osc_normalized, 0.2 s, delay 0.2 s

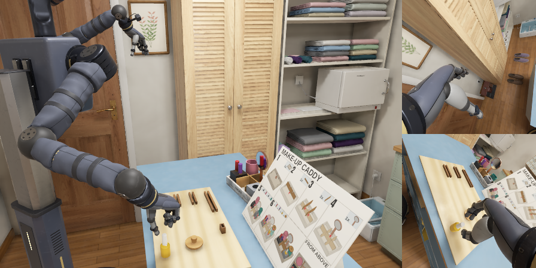R -61 -559 115, 0 0 -100, 99 -15 0, 32, tips 15 23 124, 24 70 125, 6 70 125, -10 41 66, -21 39 60. L 591 41 577, 0 0 -100, -100 0 0, 96, tips 15 12 123, 21 -106 124, 4 -106 125, -13 -107 122, -28 -104 102. Base. Camera -603 -1008 632, 82 47 -32, 49 -87 -3

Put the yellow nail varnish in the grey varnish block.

[0.003, 0.000, -0.067, 0.000, 0.000, 0.000, 0.33, 0.000, 0.000, 0.000, 0.000, 0.000, 0.000, 0.000, 0.000, 0.000, 0.000, 0.000, 0.000, 0.000, 0.000, 0.000, 0.000, 0.000, 0.000, 0.000, 0.000, 0.000, -1.00, 0.000, 0.000, 0.000, 0.000, 0.000, 0.000, 0.000, 0.000, 0.000, 0.000, 0.000, 0.000, 0.000, 0.000, 0.000, 0.000, 0.000, 0.000]
